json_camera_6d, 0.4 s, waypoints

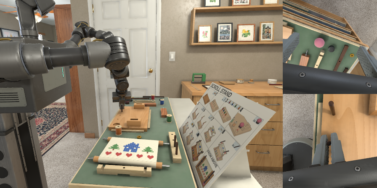R -128 86 1016, -8 73 68, 98 -5 17, 7. L -224 -142 1220, 1 97 24, -6 -24 97, 110. Base. Camera 399, -1 -97 -24
{"right": {"position": [-0.128, 0.086, 1.016], "rotation": [-0.154, -0.687, 0.710, 0.985, -0.050, 0.165], "gripper": 0.007}, "left": {"position": [-0.224, -0.142, 1.220], "rotation": [-0.998, 0.024, -0.054, -0.058, -0.241, 0.969], "gripper": 0.110}, "base": [0.000, 0.000, 0.000]}

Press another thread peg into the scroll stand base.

{"right": {"position": [-0.128, 0.086, 1.016], "rotation": [-0.155, -0.687, 0.710, 0.985, -0.051, 0.165], "gripper": 0.021}, "left": {"position": [-0.224, -0.142, 1.220], "rotation": [-0.998, 0.024, -0.054, -0.058, -0.241, 0.969], "gripper": 0.110}, "base": [0.000, 0.000, 0.000]}
